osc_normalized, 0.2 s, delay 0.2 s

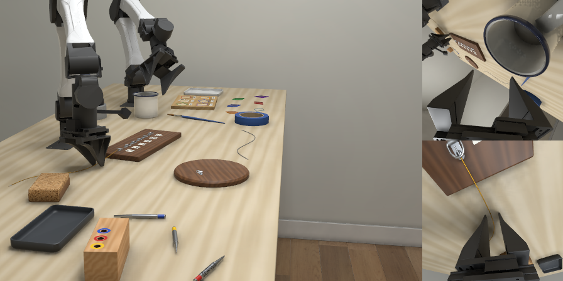R 227 -520 13, 2 -11 -99, 94 -33 6, 24. L 215 37 109, 33 -73 -60, 52 67 -52, 75. Camera 753 -1812 432, -18 95 -26, 98 19 1

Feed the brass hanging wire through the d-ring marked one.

[-0.068, 0.025, -0.005, 0.015, 0.082, 0.001, 0.99, 0.000, 0.000, 0.000, 0.000, 0.000, 0.000, -1.00]
